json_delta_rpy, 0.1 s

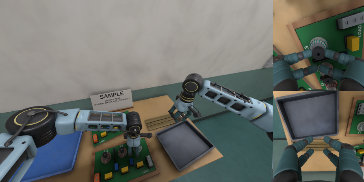R 415 -305 176, 0 0 -100, -10 100 0, 24, tips 19 -20 131, 19 20 131, -19 20 131, -19 -21 131. L 374 -49 37, 0 0 -100, -98 20 0, 19, tips 19 17 109, 19 -18 109, -19 -9 104, -19 9 104. Base. Camera 139 -18 590, 80 -15 -58, -19 -98 0

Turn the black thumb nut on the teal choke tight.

{"left": {"position": {"x": 2.8, "y": -2.2, "z": 0.0}, "rotation": {"roll": 0.0, "pitch": 0.1, "yaw": -12.8}, "grip": 0.04}}
